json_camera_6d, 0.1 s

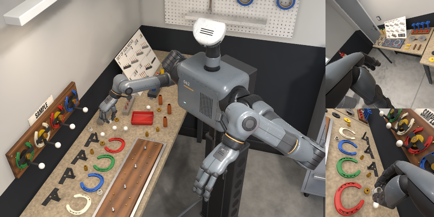R -288 59 2001, 4 77 64, -85 36 -38, 11, tips 17 31 123, 25 59 125, 6 59 125, -14 43 56. L 150 221 1135, 3 78 63, 74 -44 51, 96, tips 17 13 122, 29 -106 123, 6 -107 125, -18 -107 121. Base. Camera 2318, -3 -78 -63
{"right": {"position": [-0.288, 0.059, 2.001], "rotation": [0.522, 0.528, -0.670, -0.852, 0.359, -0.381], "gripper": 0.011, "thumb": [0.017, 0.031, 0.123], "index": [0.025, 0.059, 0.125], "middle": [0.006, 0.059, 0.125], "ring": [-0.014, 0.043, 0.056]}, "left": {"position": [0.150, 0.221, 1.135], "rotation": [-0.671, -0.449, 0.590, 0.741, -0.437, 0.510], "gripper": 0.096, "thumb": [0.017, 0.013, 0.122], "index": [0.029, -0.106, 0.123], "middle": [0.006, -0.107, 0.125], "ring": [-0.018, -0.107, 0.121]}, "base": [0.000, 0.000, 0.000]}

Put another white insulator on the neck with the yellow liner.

{"right": {"position": [-0.289, 0.059, 2.002], "rotation": [0.522, 0.527, -0.671, -0.852, 0.359, -0.380], "gripper": 0.000, "thumb": [0.019, 0.043, 0.120], "index": [0.024, 0.052, 0.122], "middle": [0.006, 0.054, 0.122], "ring": [-0.013, 0.042, 0.057]}, "left": {"position": [0.146, 0.221, 1.136], "rotation": [-0.671, -0.447, 0.591, 0.741, -0.439, 0.509], "gripper": 0.096, "thumb": [0.017, 0.013, 0.122], "index": [0.029, -0.106, 0.123], "middle": [0.006, -0.107, 0.125], "ring": [-0.018, -0.107, 0.121]}, "base": [0.011, 0.000, -0.083]}
